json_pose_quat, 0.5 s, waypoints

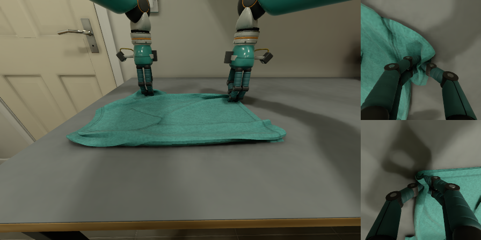R 574 -174 18, -2 1 -100, -100 -1 2, 0, tips 0 -2 144, 12 10 146, -12 11 146. L 626 117 19, 0 -1 -100, 100 2 0, 0, tips 0 8 146, 12 -7 147, -12 -6 147. Base. Head 0 32. Camera 189 0 161, 85 0 -52, 0 -100 0
{"right": {"position": [0.574, -0.174, 0.018], "rotation": [0.006, 0.712, -0.702, -0.010], "gripper": 0.000, "thumb": [0.000, -0.002, 0.144], "index": [0.012, 0.010, 0.146], "middle": [-0.012, 0.011, 0.146]}, "left": {"position": [0.626, 0.117, 0.019], "rotation": [0.003, 0.701, 0.713, -0.003], "gripper": 0.000, "thumb": [0.000, 0.008, 0.146], "index": [0.012, -0.007, 0.147], "middle": [-0.012, -0.006, 0.147]}, "base": [0.000, 0.000, 0.000], "head": [0.001, 0.550]}

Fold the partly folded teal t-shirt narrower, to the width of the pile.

{"right": {"position": [0.574, -0.174, 0.022], "rotation": [0.000, 0.712, -0.703, 0.001], "thumb": [0.000, 0.022, 0.129], "index": [0.012, -0.011, 0.136], "middle": [-0.012, -0.012, 0.136]}, "left": {"position": [0.622, 0.118, 0.027], "rotation": [0.008, 0.701, 0.713, 0.005], "thumb": [0.000, -0.020, 0.129], "index": [0.012, 0.015, 0.135], "middle": [-0.012, 0.016, 0.135]}, "head": [-0.002, 0.548]}
